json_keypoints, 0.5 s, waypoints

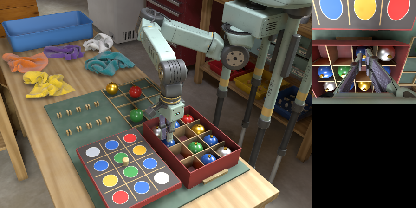R 635 152 85, 0 0 -100, 1 -100 0, 8. Base. Camera 1076 776 751, -43 -69 -58, -86 52 2
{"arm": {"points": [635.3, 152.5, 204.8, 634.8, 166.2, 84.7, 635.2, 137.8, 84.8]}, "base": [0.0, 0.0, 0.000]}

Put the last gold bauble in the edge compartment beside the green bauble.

{"arm": {"points": [636.2, 151.9, 204.8, 635.8, 169.5, 84.7, 636.3, 133.0, 84.9]}, "base": [0.0, 0.1, 0.000]}
